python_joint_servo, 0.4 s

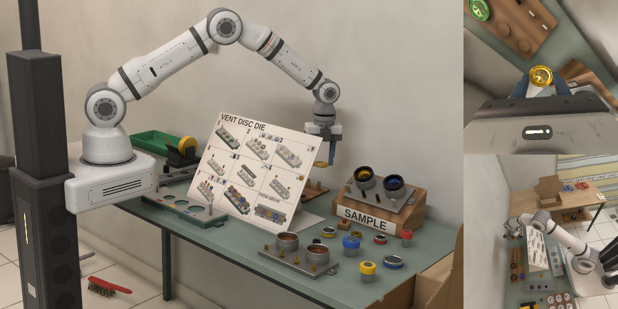R joints 33 52 76 0 53 -83, 608 -354 144, -1 1 -100, 76 -65 -1, 50. Torso joints 572. Base. Camera -839 -1476 740, 65 69 -30, 73 -68 2
arm.servo_j([0.574, 0.901, 1.321, 0.004, 0.928, -1.446])
arm.gripper.move(0.050)
torso.move(0.572)
base.move(0.000, 0.000, 0.000)

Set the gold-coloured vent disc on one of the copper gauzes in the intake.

arm.servo_j([0.697, 0.975, 1.062, 0.007, 1.113, -1.332])
arm.gripper.move(0.046)
